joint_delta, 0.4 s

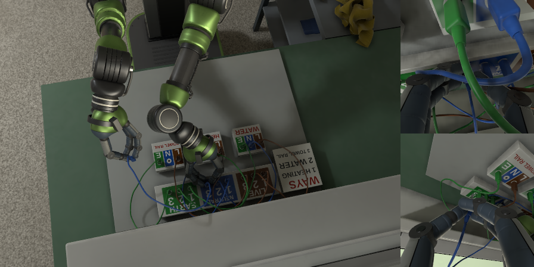R joints -1 14 109 155 65 65, 688 -225 163, 58 20 -79, -55 81 -21, 0, tips 0 -8 145, 12 -3 142, -12 11 146. L joints -32 50 31 117 79 135, 776 -32 61, 60 8 -79, 16 96 22, 10, tips 0 15 145, 12 -11 145, -12 -14 146. Torso joints 547. Base. Camera 899 -114 992, -27 9 -96, 20 98 4

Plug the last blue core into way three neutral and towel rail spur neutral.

R500500501500500500500t500511495i500497498m500478489 L497432684515557398516t500511501i500493502m500498500 B500500500
